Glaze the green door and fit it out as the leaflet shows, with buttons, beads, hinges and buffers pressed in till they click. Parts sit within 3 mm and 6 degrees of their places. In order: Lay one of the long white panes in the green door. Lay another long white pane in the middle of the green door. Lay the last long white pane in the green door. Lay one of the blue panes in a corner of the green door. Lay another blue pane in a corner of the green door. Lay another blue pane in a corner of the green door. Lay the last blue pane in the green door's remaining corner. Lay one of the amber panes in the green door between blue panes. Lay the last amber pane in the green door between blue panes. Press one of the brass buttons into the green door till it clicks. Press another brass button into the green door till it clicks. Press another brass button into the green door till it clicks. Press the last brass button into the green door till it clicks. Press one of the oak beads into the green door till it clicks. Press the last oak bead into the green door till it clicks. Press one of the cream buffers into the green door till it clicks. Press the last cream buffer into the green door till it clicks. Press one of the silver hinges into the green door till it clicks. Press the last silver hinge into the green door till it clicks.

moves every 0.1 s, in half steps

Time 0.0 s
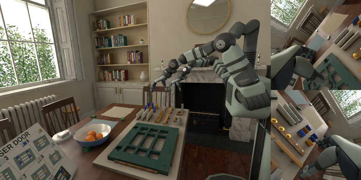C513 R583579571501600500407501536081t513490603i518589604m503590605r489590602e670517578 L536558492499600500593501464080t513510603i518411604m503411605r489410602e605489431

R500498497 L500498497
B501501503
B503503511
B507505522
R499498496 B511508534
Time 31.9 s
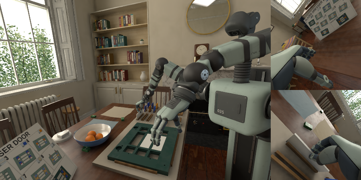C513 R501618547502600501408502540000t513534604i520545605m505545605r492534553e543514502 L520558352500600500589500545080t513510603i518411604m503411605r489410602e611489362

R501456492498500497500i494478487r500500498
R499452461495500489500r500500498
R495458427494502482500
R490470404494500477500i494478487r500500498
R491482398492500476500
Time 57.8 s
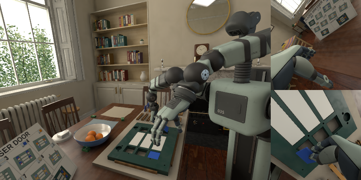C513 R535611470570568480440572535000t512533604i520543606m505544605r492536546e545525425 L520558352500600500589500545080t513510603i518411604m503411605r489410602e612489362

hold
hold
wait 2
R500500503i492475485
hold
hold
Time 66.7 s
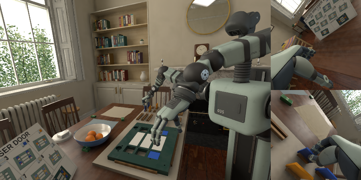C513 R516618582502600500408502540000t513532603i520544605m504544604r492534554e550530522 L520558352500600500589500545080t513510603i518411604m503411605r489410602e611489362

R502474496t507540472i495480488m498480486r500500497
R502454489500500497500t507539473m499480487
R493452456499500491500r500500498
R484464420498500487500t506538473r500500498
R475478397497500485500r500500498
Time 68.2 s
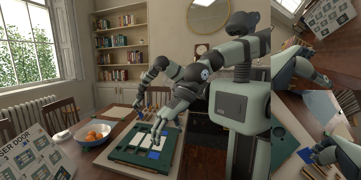C513 R500606516534594491415535539000t513533603i519544605m505544605r492535547e536511466 L520558352500600500589500545080t513510603i518411604m503411605r489410602e611489362

R478496390497500485500e506508429
R478498390494500485500
R478500390494502485500
R477500393497502485500
R477500393497500485500
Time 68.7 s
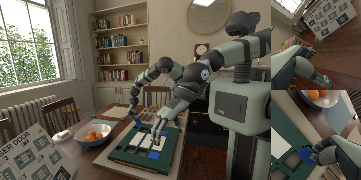C513 R493606484548587487422549538000t513533603i519544605m505544605r492536547e539513451 L520558352500600499589501545080t513510603i518411604m503411605r489410602e612489362

R478502390495500486500
R478502390495500486500
R479502392496500484500
R479502392496502484500
R479504392495502486500
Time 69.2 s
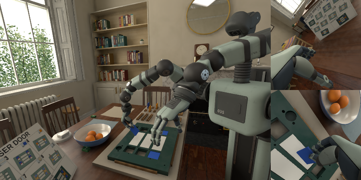C513 R487607458559579484429560537000t513533603i519544605m505544605r492536547e538516446 L520558352500600500589501545080t513510603i518411604m503411605r489410602e612489362

R479506392495500486500
R478508395497500485500
R479512402497502485500
R484516423495502486500
R490518448496500491500
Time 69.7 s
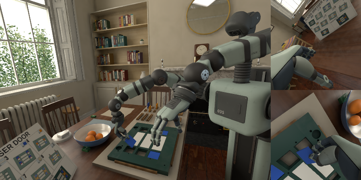C513 R481611431570569481439571535000t513533603i519544605m505544605r492536547e530529449 L520558352500600500589500545080t513510603i518411604m503411605r489410602e612489362

R497512475
R503504490499500498500
R504498499
Rt505537474r499501500
hold
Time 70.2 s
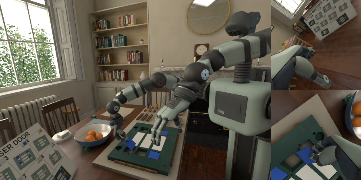C513 R480612429571568480440572534000t513533603i519544605m505544605r491536547e528533450 L520558352500600500589501545080t513510603i518411604m503411605r489410602e612489362

R502504503500498503500
R502510503499496506500
R504512502499494506500
R503510500499494506500
R502510499
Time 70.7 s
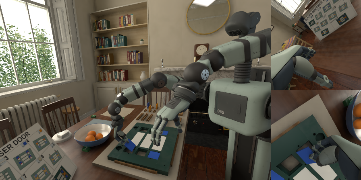C513 R480614430569570482436570532000t513533603i519544605m505544605r491537547e529533448 L520558352500600500589500545080t513510603i518411604m503411605r489410602e612489362

R502510496
R501506494
R501504494498500501500t503530483i496484492m499484490
R506504501488500504500t501511496i499495498m500494497
R509506509479500508500t500499500i499500500m501500500
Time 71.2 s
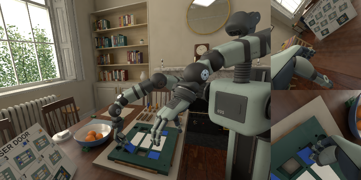C513 R480617429567571479434570527000t513532603i520545605m505544605r491537547e529533448 L520558352500600500589500545080t513510603i518411604m503411605r489410602e612489362

R507504507483500507500i499501500m500501500
R507502503
R504498499t500500499i500501499m499501499
R503496500t500498499i500503499m500503499
R501488502501500502500t500496500i500504500m500505500
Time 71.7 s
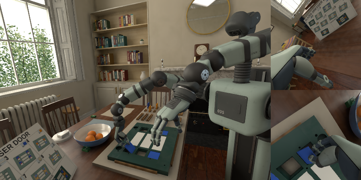C513 R480617430565571475433570524005t513529603i519548604m505547604r491537547e529531449 L520558352500600500589500545080t513510603i518411604m503411605r489410602e612489362

R500480503504502505500t500497500m500504500
R495492504505502511500t500499500m500501500
R492510506508504519500
R487520507512504523500
R485518506511504526500e518506453
